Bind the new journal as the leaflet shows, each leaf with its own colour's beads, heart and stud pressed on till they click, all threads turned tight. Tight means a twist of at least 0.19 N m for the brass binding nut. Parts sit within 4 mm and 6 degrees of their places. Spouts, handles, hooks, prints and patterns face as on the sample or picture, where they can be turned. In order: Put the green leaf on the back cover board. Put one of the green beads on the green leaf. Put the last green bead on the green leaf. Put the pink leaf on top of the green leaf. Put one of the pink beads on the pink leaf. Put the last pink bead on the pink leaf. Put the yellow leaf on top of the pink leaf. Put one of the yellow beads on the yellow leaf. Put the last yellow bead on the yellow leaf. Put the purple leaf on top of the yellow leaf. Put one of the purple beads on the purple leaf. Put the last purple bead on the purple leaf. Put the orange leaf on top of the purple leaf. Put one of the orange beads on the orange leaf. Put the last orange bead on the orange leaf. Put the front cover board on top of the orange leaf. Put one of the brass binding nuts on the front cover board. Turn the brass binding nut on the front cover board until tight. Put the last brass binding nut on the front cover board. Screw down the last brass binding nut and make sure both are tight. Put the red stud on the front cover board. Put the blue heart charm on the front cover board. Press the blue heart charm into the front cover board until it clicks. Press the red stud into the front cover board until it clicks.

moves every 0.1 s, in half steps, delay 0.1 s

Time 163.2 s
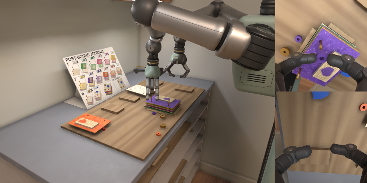C522 R558597546500600500407500536028t500476629i523601630m500522631r477602629e616501583 L517603502500600501502499600014t500518628i523409638m500486630r477409638e506504433

hold
L503506497
L504514496
L501516496499502499500
L500512497
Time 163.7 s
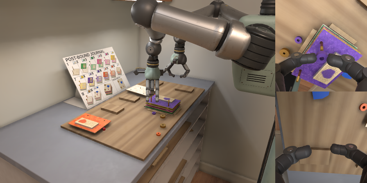C522 R558597545500600500407500536028t500476629i523601630m500522631r477602629e616501583 L517605501501600500503500600014t500518628i523409638m500486630r477409638e505506434

L501510499
L503512497
L501514496
L500518497
L500526497
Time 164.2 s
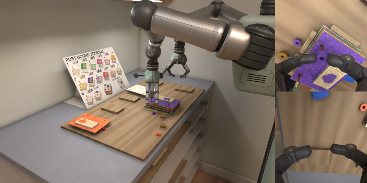C522 R558597545500600500407500536028t500476629i523601630m500522631r477602629e616501583 L517610501501600500503500600014t500518628i523409638m500486630r477409638e505508435

L501534499
L501528499
L500518497
L500508497
hold
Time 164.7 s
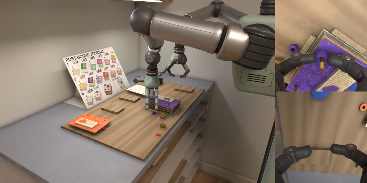C522 R558597546500600500407500536028t500476629i523601630m500522631r477602629e616501583 L517616501501600500503500600014t500518628i523409638m500486630r477409638e504512436

hold
Lm500502500
R500498497500502500500 Lt500499500m500501500
Lt500501500m500500499
L501496499m500499499
